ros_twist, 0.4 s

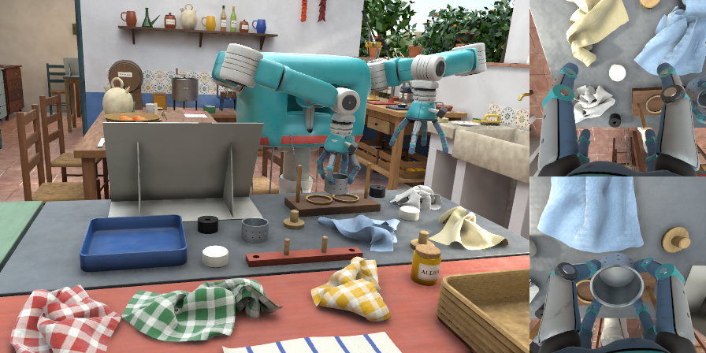R 399 -47 123, -1 0 -100, -76 -64 1, 61, tips 0 -38 123, 37 0 123, 0 36 123, -38 0 123. L 447 174 218, 0 1 -100, 65 -76 -1, 126, tips 0 73 123, 73 0 123, 0 -73 123, -73 0 123. Base. Camera 1489 -644 452, -91 32 -26, 32 95 4

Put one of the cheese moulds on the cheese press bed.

right_twist: {linear: {x: -0.136, y: 0.142, z: 0.012}, angular: {x: 0.00, y: 0.00, z: 0.00}}
right_gripper: {position: 0.047}
right_thumb: {thumb_x: 0.000, thumb_y: 0.000, thumb_z: 0.000}
right_index: {index_x: 0.000, index_y: 0.000, index_z: 0.000}
right_middle: {middle_x: 0.000, middle_y: 0.000, middle_z: 0.000}
right_ring: {ring_x: 0.000, ring_y: 0.000, ring_z: 0.000}
left_twist: {linear: {x: 0.000, y: 0.000, z: 0.000}, angular: {x: 0.00, y: 0.00, z: 0.00}}
left_gripper: {position: 0.126}
left_thumb: {thumb_x: 0.000, thumb_y: 0.000, thumb_z: 0.000}
left_index: {index_x: 0.000, index_y: 0.000, index_z: 0.000}
left_middle: {middle_x: 0.000, middle_y: 0.000, middle_z: 0.000}
left_ring: {ring_x: 0.000, ring_y: 0.000, ring_z: 0.000}
cmd_vel: {linear: {x: 0.000, y: 0.000}, angular: {z: 0.000}}
